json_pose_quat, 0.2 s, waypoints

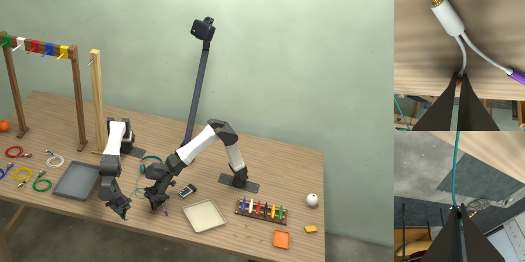R 520 -95 86, 17 49 -85, -81 57 17, 6. L 374 -13 15, 50 -24 -83, 39 92 -3, 8. Camera 1550 431 1502, -75 -19 -63, -31 94 9
{"right": {"position": [0.520, -0.095, 0.086], "rotation": [0.192, -0.424, 0.864, 0.192], "gripper": 0.006}, "left": {"position": [0.374, -0.013, 0.015], "rotation": [0.281, 0.184, 0.939, -0.071], "gripper": 0.008}}

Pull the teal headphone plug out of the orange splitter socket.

{"right": {"position": [0.505, -0.090, 0.090], "rotation": [0.152, -0.373, 0.888, 0.224], "gripper": 0.000}, "left": {"position": [0.387, -0.021, 0.016], "rotation": [0.295, 0.172, 0.938, -0.059], "gripper": 0.000}}
